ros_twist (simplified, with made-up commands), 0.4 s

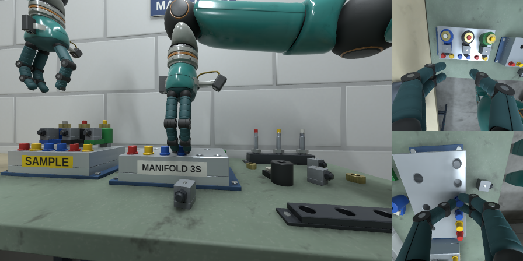R 433 62 78, 0 1 -100, -100 0 0, 3, tips 0 -10 144, 12 9 146, -12 10 146. L 462 397 218, 1 -1 -100, 0 -100 1, 44, tips 0 32 146, 12 -30 147, -12 -30 147. Base. Head 6 0. Camera 182 9 105, 99 10 0, 10 -99 0

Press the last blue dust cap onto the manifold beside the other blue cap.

right_twist: {linear: {x: 0.001, y: -0.001, z: -0.040}, angular: {x: 0.00, y: 0.00, z: 0.00}}
right_gripper: {position: 0.000}
right_thumb: {thumb_x: 0.000, thumb_y: 0.000, thumb_z: 0.000}
right_index: {index_x: 0.000, index_y: 0.000, index_z: 0.000}
right_middle: {middle_x: 0.000, middle_y: 0.000, middle_z: 0.000}
left_twist: {linear: {x: 0.000, y: 0.000, z: 0.000}, angular: {x: 0.00, y: 0.00, z: 0.00}}
left_gripper: {position: 0.045}
left_thumb: {thumb_x: 0.000, thumb_y: 0.000, thumb_z: 0.000}
left_index: {index_x: 0.000, index_y: 0.000, index_z: 0.000}
left_middle: {middle_x: 0.000, middle_y: 0.000, middle_z: 0.000}
cmd_vel: {linear: {x: 0.000, y: 0.000}, angular: {z: 0.000}}
head: {pan: 0.00, tilt: 0.00}
